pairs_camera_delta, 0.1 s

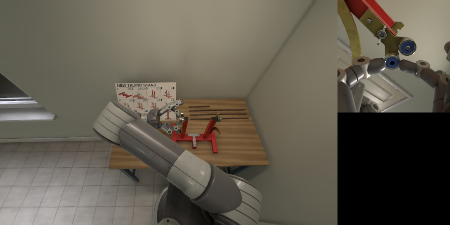R 57 36 791, 100 1 -1, 1 -97 -22, 22, tips 0 -26 158, 30 95 177, 0 19 160, -30 94 176. Base. Camera 982, 0 -55 -83

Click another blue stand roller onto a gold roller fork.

position x=+7 y=+0 z=+0 grip=-15 thumb thumb_x=+0 thumb_y=+9 thumb_z=-4 index index_x=+0 index_y=+0 index_z=+0 middle middle_x=+0 middle_y=-13 middle_z=-6 ring ring_x=+0 ring_y=+0 ring_z=+0 | base forward=+0 left=+0 turn_left=+0.0
